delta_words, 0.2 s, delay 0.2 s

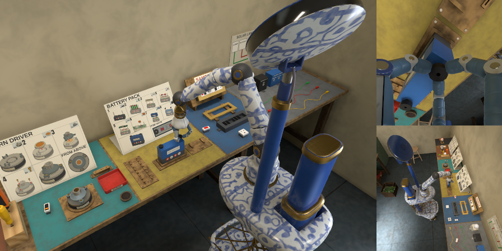R -46 1010 1168, -2 100 0, 64 1 -76, 21, tips 0 -20 132, 16 8 132, -15 8 132. Base. Camera 1138, 0 62 78, 100 0 0

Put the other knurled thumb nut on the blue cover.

R left 1 down 3 close 15t500505498i495495496m505497497 B500500500
